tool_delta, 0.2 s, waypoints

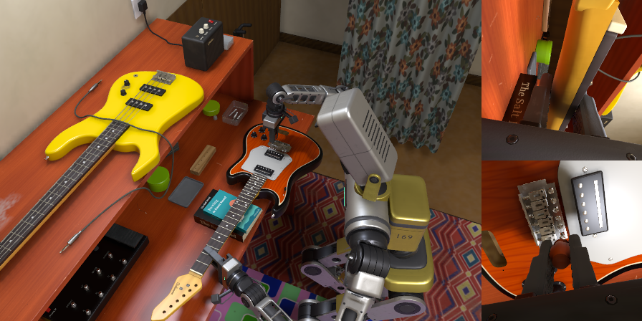R 92 1261 1297, -2 100 -5, -46 -5 -89, 17. L -140 1283 800, -68 1 73, 3 -100 5, 22. Base. Camera 1368, -2 73 68, 100 3 0

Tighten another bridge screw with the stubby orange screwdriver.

R499497500500500441492 L500496500500500499478 B500500500
